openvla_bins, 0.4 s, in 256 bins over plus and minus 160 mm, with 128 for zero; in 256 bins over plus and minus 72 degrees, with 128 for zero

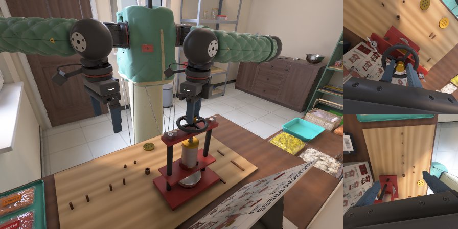R -185 13 491, -3 87 49, -70 -37 61, 110. L 67 8 541, -3 88 48, 54 -39 75, 31. Base. Camera 571, 3 -87 -49

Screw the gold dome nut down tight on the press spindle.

128 128 128 128 128 128 255 128 128 128 131 54 86 72 128 128 128
